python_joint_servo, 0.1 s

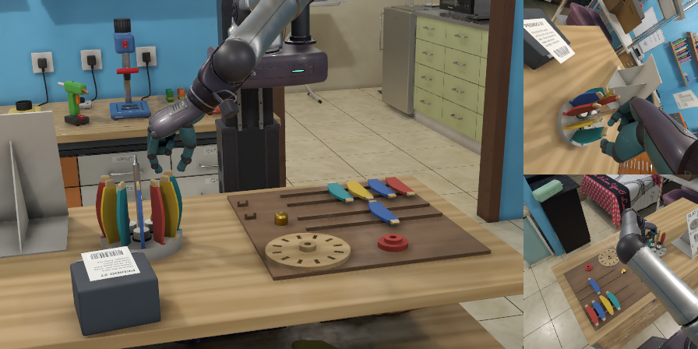R joints -5 76 -51 52 7 65 65, 625 -288 158, -31 -5 -95, 4 -100 4, 15, tips 15 26 124, 15 68 126, 6 44 74, -10 41 65, -22 40 58. Torso joints 829. Base. Camera 1966 -395 561, -93 20 -30, 21 98 -3
arm.servo_j([-0.079, 1.319, -0.884, 0.906, 0.120, 1.131, 1.128])
arm.gripper.move(0.015)
arm.move_thumb(0.015, 0.026, 0.124)
arm.move_index(0.015, 0.068, 0.126)
arm.move_middle(0.006, 0.044, 0.074)
arm.move_ring(-0.010, 0.041, 0.065)
arm.move_little(-0.022, 0.040, 0.058)
torso.move(0.829)
base.move(0.000, 0.000, 0.000)

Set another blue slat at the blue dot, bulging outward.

arm.servo_j([-0.188, 1.205, -0.855, 1.112, 0.090, 0.918, 0.989])
arm.move_index(0.015, 0.067, 0.125)
arm.move_little(-0.021, 0.039, 0.059)
